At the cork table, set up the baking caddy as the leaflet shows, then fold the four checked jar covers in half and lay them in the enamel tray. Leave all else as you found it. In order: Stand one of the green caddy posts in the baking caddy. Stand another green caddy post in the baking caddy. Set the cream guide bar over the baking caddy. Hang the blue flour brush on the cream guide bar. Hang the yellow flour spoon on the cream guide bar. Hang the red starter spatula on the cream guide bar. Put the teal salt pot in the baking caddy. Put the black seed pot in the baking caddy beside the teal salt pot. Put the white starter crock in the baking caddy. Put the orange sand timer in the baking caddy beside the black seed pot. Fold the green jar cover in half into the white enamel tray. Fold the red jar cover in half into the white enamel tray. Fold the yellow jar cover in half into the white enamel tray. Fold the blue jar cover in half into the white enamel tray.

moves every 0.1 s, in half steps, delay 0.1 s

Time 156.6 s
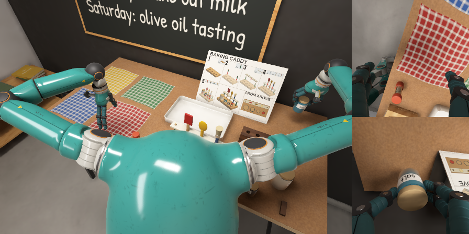C546 R653663434499596527405491530043t500470645i512530647m488530647e637607344 L422671421500600500516500599126t500575645i512426647m488426647e367611369

R442470451
R430480465
R420488481
R413494492
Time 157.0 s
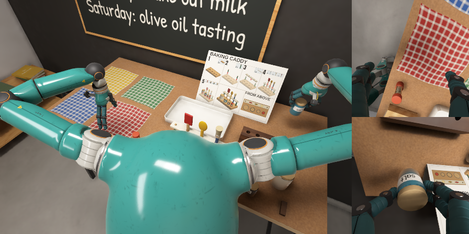C546 R639657425499596527405491530043t500470645i512530647m488530647e636602335 L422671421500600500516500599126t500575645i512426647m488426647e367611369

R411498496
R411500496
R418500495
R428498495
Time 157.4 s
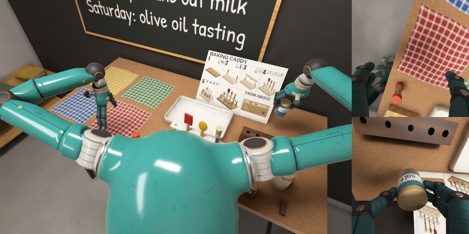C546 R620657423499596526405491530043t500470645i512530647m488530647e636602336 L422671421500600500516500599126t500575645i512426647m488426647e367611369

R450498498
R474498500
R490500500
hold
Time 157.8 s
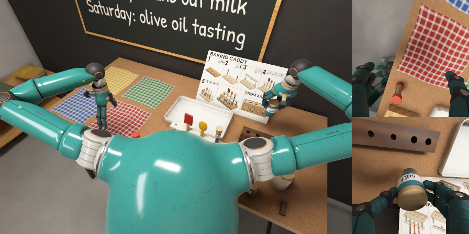C546 R611657423499596526405491530043t500470645i512530647m488530647e636603338 L422671421500600500516500599126t500575645i512426647m488426647e367611370

hold
hold
B498501496
B492505485
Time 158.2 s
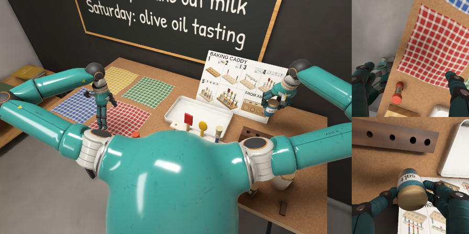C546 R611657422499596526405491530043t500470645i512530647m488530647e636603337 L423671421500600500516500599126t500575645i512426647m488426647e367611370

B483511470
B475517455
B470521444
B466524435
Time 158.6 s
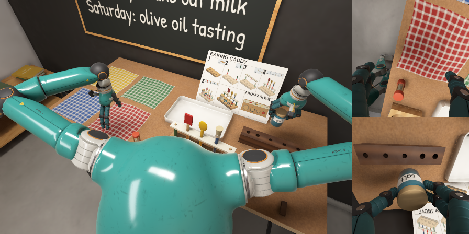C546 R615657403502596526409491540043t500470645i512530647m488530647e632603320 L427671421500600500526500597126t500575645i512426647m488426647e367611374

B463526431
R499498498 B463526430
B465525434
B469522441
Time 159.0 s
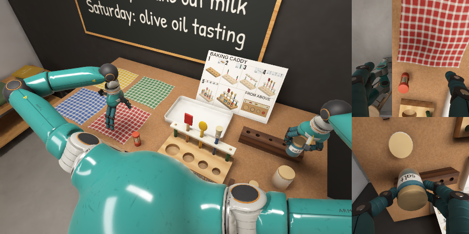C546 R616657358508596526420491559043t500470645i512530647m488530647e612603269 L438671418500600500548500588126t500575645i512426647m488426647e369611388

B475517453
B483512467
B491506482
hold
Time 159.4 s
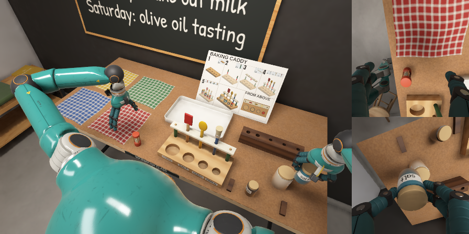C546 R613657337511596525427491568043t500470645i512530647m488530647e600603249 L442671416500600500557500582126t500575645i512426647m488426647e371611394

hold
hold
hold
hold
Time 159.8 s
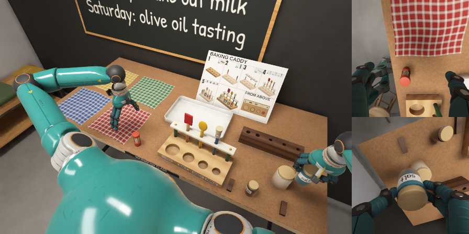C546 R614657338510596524427491568043t500470645i512530647m488530647e600603250 L443671417500600500557500582126t500575645i512426647m488426647e371611394

hold
hold
R493500501
R481500502
R459502506
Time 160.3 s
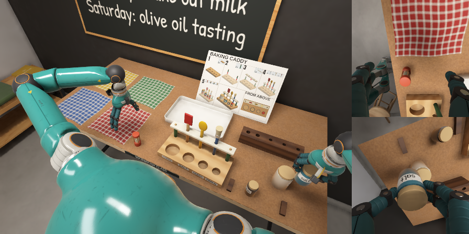C546 R613657338510596524427491568043t500470645i512530647m488530647e600603250 L443671417500600500557500582126t500575645i512426647m488426647e371611394

R437506511
R421508513
R413508515
R409508517500500503500
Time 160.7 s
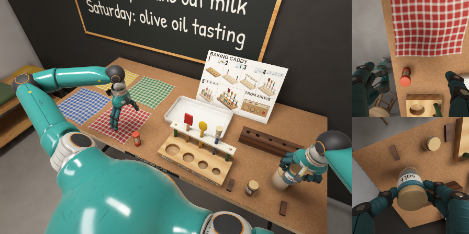C546 R601659339511596524427491568043t500470645i512530647m488530647e601603251 L443671417500600500557500582126t500575645i512426647m488426647e371611394

R412510517
R416510522
R416510529
R419510535e519524589
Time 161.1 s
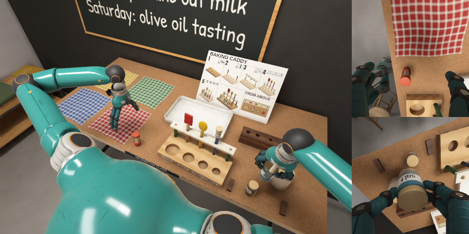C546 R580661344510597524427491568043t500470645i512530647m488530647e606609266 L443671417500600500557500582126t500575645i512426647m488426647e371611394

R421510541e513522601
R422510543
R420512544
R420512544
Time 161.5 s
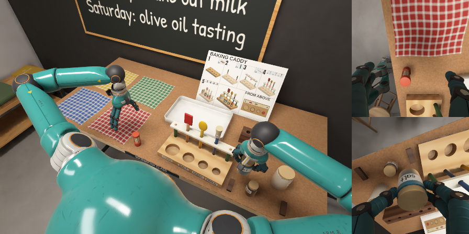C546 R562664353510597524427491568043t500470645i512530647m488530647e608614289 L443671417500600500557500582126t500575645i512426647m488426647e371611394

R420510544
R421510541
R422510543
R422510543
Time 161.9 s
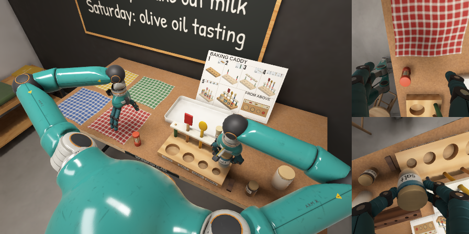C546 R545666363511597524427491568043t500470645i512530647m488530647e601619313 L443671417500600500557500582126t500575645i512426647m488426647e371611394

R422510543e450504589
R425512540e446502580
R428514538
R439518532
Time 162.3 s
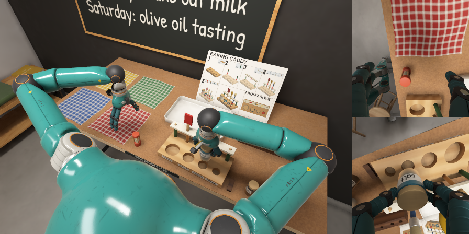C546 R528669372511597524427491568043t500470645i512530647m488530647e589620331 L443671417500600500557500582126t500575645i512426647m488426647e371611394

R454526525
R467532520
R477534516
R483532513
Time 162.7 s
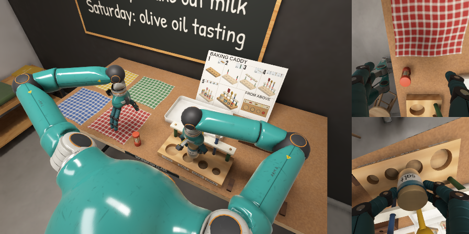C546 R519675378511597524427491568043t500470645i512530647m488530647e582624339 L443671417500600500557500582126t500575645i512426647m488426647e371611394

R484530512
R488520507
R494510502
R497502500
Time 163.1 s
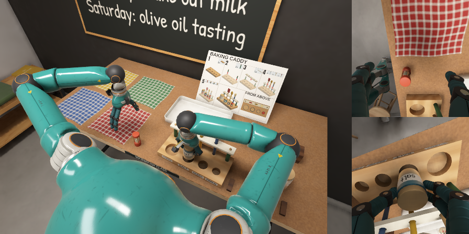C546 R516681380511597524427491568043t500470645i512530647m488530647e580628341 L443671417500600500557500582126t500575645i512426647m488426647e371611394

hold
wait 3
R501498502
hold
hold
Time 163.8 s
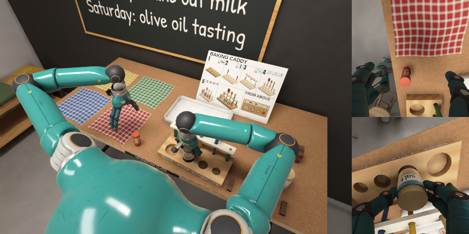C546 R516681380510597524427491568043t500470645i512530647m488530647e580628341 L443671417500600500557500582126t500575645i512426647m488426647e371611394

hold
R500502500
R500504500
R500508500
R502508499
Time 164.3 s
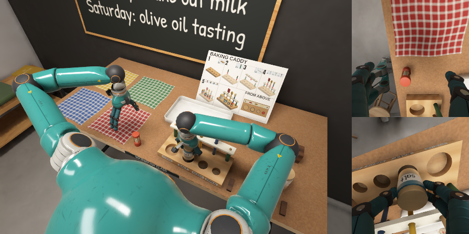C546 R516682380510597524427491568043t500470645i512530647m488530647e580628341 L443671417500600500557500582126t500575645i512426647m488426647e371611394

R500510497
R500512497498500501500
R500514500
R500516500
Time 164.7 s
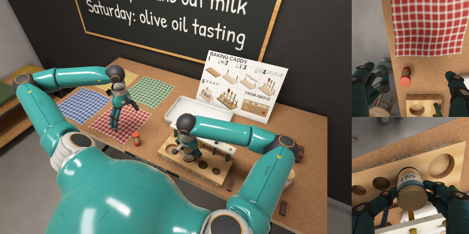C546 R516685380510597523427491568043t500470645i512530647m488530647e580630340 L443671417500600500557500582126t500575645i512426647m488426647e371611394

R499516498
R500514500
R500512500
R500512500
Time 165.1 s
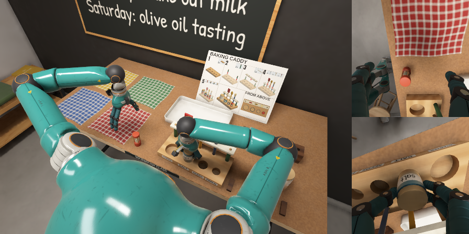C546 R516688380510597523427491568043t500470645i512530647m488530647e580632340 L443671417500600500557500582126t500575645i512426647m488426647e371611394

R500512500
R500508500
hold
R500500500
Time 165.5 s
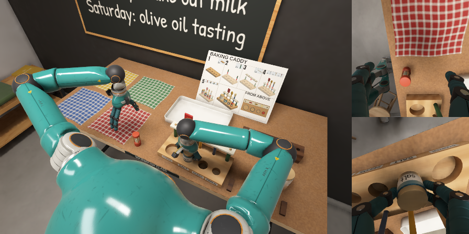C546 R516690380510597523427491568044t500469645i512531647m488530647e580633340 L443671417500600500557500582126t500575645i512426647m488426647e371611394

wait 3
Rt500516496i500486497m500486497
Rt500506499i500495499m500495499
Rt500499500i500501500m500501500
Rt500498500i500502500m500502500
Rt500497500i500503500m500503500
Rt500496500i500504500m500504500
Rt500491500i500509500m500509500
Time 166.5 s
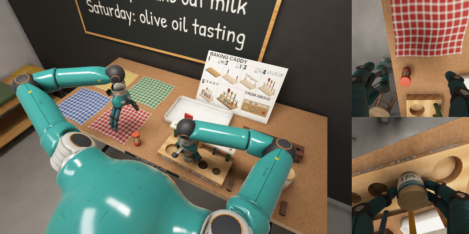C546 R516690380510597523427491568051t500466645i512534647m488534647e580633340 L443671417500600500557500582126t500575645i512426647m488426647e371611394

Rt500493500i500507500m500507500
Rt500495500i500504500m500504500
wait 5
R500498500
R499492498
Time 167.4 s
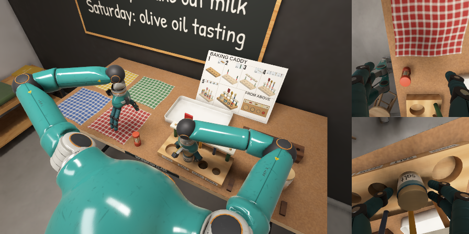C546 R516690380510597523427491568064t500459645i512540647m488540647e580633340 L443671417500600500557500582126t500575645i512426647m488426647e371611394

R499480498
R499470496
R499464496
R498460497
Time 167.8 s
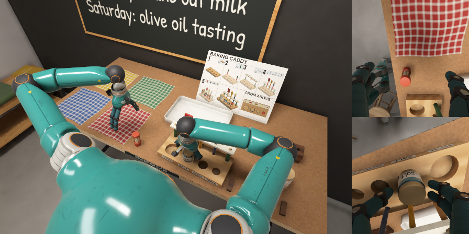C546 R516685379510597523427491568064t500459645i512540647m488540647e580630340 L443671417500600500557500582126t500575645i512426647m488426647e371611394

R499460496499500498500
R505462491497502500500t500503500i500497500m500497500
R522470483497506502500t500505500i500496500m500496500e519476483
R540478474494512505500t500502500i500497500m500497500
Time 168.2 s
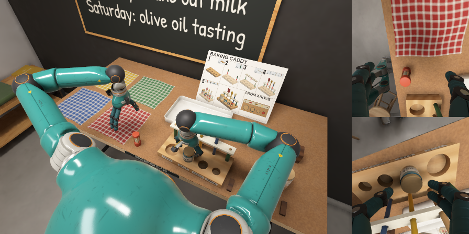C546 R517677378510597522428492569061t500460645i512539647m488539647e582625339 L443671417500600500557500582126t500575645i512426647m488426647e371611394

R556486464489516506500t500506499i500495499m500495499
R567492459488520507500t500499500i500499500m500500499
R573494457487522510500i500501500m500501500
R574494458487522510500
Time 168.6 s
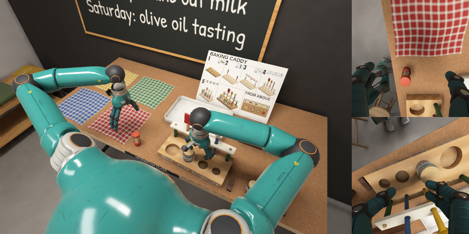C546 R529674369507599514438493578055t500464645i512535646m488535646e593624326 L443671417500600500557500582126t500575645i512426647m488426647e371611394

R573494457488520507500i500501500
R573496457488520507500
R573496457488520507500
R574496458489520506500
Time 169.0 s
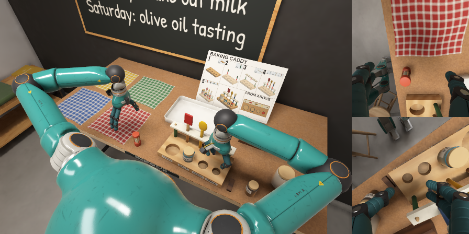C546 R545673360502600505451497587058t500462645i512537647m488537646e603623309 L443671417500600500557500582126t500575645i512426647m488426647e371611394

R572498459492518503500e526482416
R573502461496518501500
R573504461499518498500
R575506460500518500500
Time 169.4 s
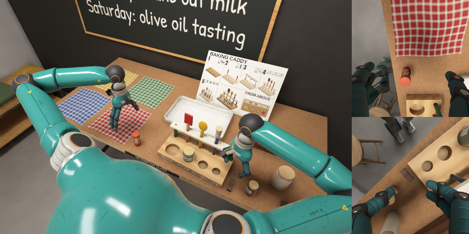C546 R561672350500600500464500593058t500462645i512537647m488537646e608619290 L443671417500600500557500582126t500575645i512426647m488426647e371611394

R567508463500516500500
R557512469499512498500
R538518481500508500500
R520524490500504500500
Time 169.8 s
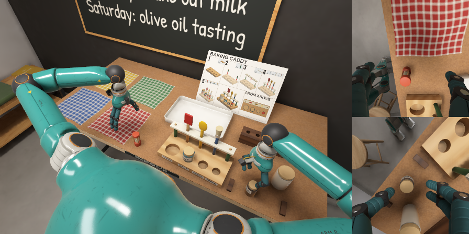C546 R575675343500600500474500597058t500462645i512537647m488537646e609617276 L443671417500600500557500582126t500575645i512426647m488426647e371611394

R505520496
R502512499
hold
hold
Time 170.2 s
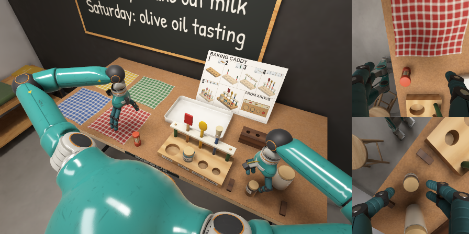C546 R576678342500600500475500597058t500462645i512537647m488537646e609618275 L443671417500600500557500582126t500575645i512426647m488426647e371611394

hold
R498504501t500502500i500498500m500498500
R501512502t500507499i500495499m500495499
R503522500t500503500i500498500m500498500
R504528502t500500501
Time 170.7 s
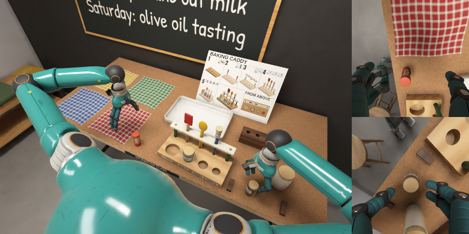C546 R576680342500600500475500597052t500466645i512534646m488534646e609619275 L443671417500600500557500582126t500575645i512426647m488426647e371611394

R503530500t500498501
R500528500
R500522500
R500516500
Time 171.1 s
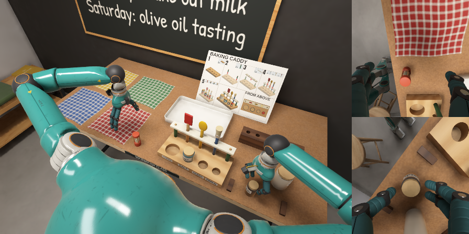C546 R577686342500600500475500597053t500464646i512535646m488535646e609621276 L443671417500600500557500582126t500575645i512426647m488426647e371611394

R500508500
hold
hold
Rt500505499i500496500m500496500
Rt500506499i500495500m500495500
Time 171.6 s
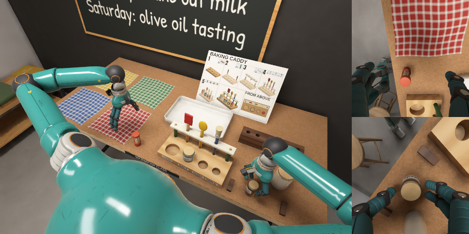C546 R577688343500600500475500597053t500464646i512534646m488535646e609622276 L443671417500600500557500582126t500575645i512426647m488426647e371611394

Ri500495500m500495500
Rt500505500i500495500m500495500
Rt500504500i500495500m500495500
Rt500504500i500495500m500495500
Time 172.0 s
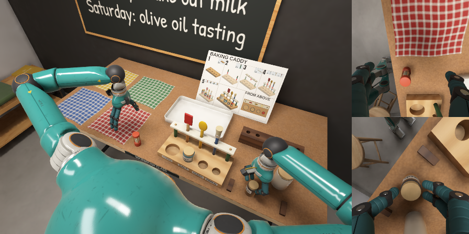C546 R577688343500600500475500597041t500471645i512529647m488529646e609622276 L443671417500600500557500582126t500575645i512426647m488426647e371611394

Rt500504500i500495500m500495500
Rt500504500i500495500m500495500
Rt500501500i500495500m500495500
Rt500499500i500495500m500501500
Rt500504499i500498499m500497499
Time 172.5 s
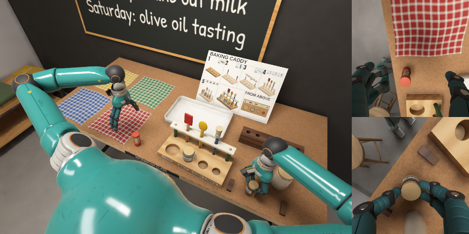C546 R577688343500600500475500597032t500474645i512523647m488524647e609622276 L443671417500600500557500582126t500575645i512426647m488426647e371611394

Rt500511497i500495498m500493498
Rt500516495i500492497m500489497
Rt500512497i500493498m500491498
Ri500492498
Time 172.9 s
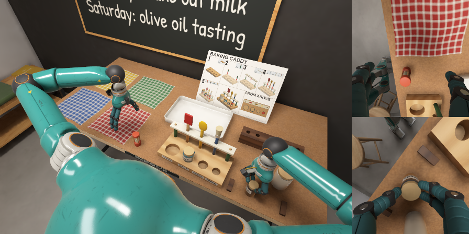C546 R577688342500600500475500597030t500476645i512522646m488524646e609622276 L443671417500600500557500582126t500575645i512426647m488426647e371611394

Rt500511497m500490498
Ri500491497m500490497
hold
Rt500512496
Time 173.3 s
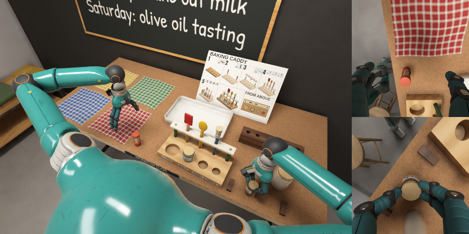C546 R577688342500600500475500597030t500476645i512522646m488524646e609622276 L443671417500600500557500582126t500575645i512426647m488426647e371611394

Rt500513496m500490497
R500496500m500489497
R500492500i500490498
R500480500t500514495i500490497
R500468500
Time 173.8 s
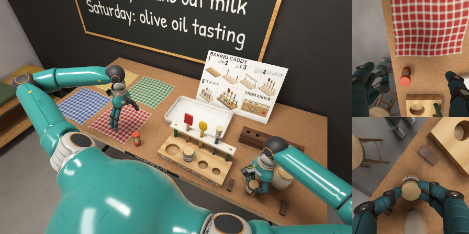C546 R577686342500600500475500597030t500476645i512522646m488523646e609621276 L443671417500600500557500582126t500575645i512426647m488426647e371611394

R501458502m500488497
R500456503t500516494i500488496m500487496
R497458502e498480501
R491462505500496500500t500515495e497482510
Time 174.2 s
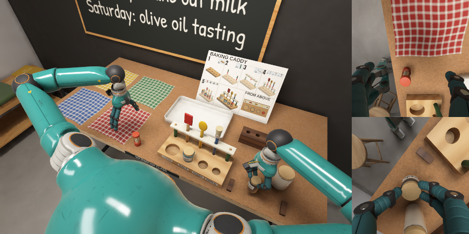C546 R577677343500600500475500597029t500476645i512522646m488524647e609617275 L443671417500600500557500582126t500575645i512426647m488426647e371611394

R475472514500486500500
R460482523500476500500
R449492532500472500500
R441496535500468500500
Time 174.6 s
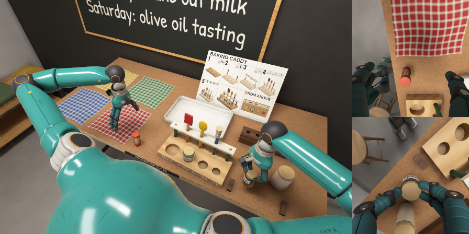C546 R570672346500600500463500593029t500476645i512522646m488524647e609617281 L443671417500600500557500582126t500575645i512426647m488426647e371611394

R440496537500466500500
R440496537500466500500
R440496537500468500500
R441496535501468502500
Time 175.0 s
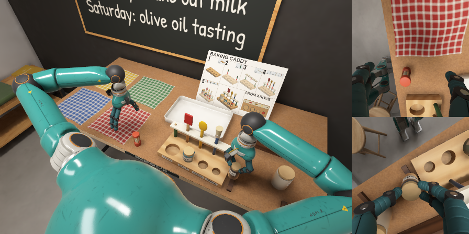C546 R556672355500600500439500579029t500476645i512521646m488524647e606622301 L443671417500600500557500582126t500575645i512426647m488426647e371611394

R440498534501466502500
R440498534501468502500e471502568
R446500532500472500500
R452502530500478500500
